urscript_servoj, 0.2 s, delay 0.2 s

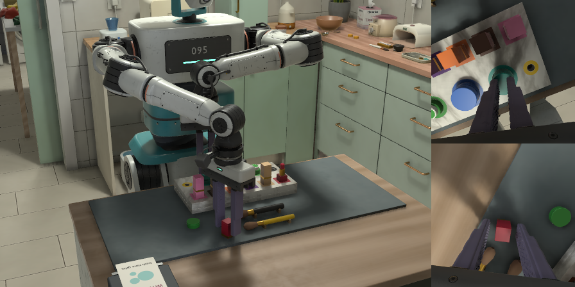R joints 95 9 -111 49 -72 78 -72, 604 -107 36, 0 0 -100, -94 -34 0, 43. L joints 98 1 -97 94 98 -82 76, 371 -71 77, 0 -1 -100, -27 -96 1, 14. Torso joints 305. Base. Camera 1631 -549 698, -86 35 -38, 38 93 -1
servoj([1.6626, 0.1575, -1.9432, 0.8591, -1.2616, 1.3644, -1.2639]) # right
rq_move(169) # right
servoj([1.7150, 0.0244, -1.6950, 1.6359, 1.7038, -1.4356, 1.3229]) # left
rq_move(228) # left
set_torso([0.305])
set_base([0.000, 0.000, 0.0000])

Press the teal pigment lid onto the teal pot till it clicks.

servoj([1.6567, 0.1508, -1.9420, 0.8394, -1.2592, 1.3679, -1.2761]) # right
servoj([1.6760, 0.0179, -1.7259, 1.6236, 1.6680, -1.4079, 1.3185]) # left
set_base([0.000, 0.000, 0.0001])
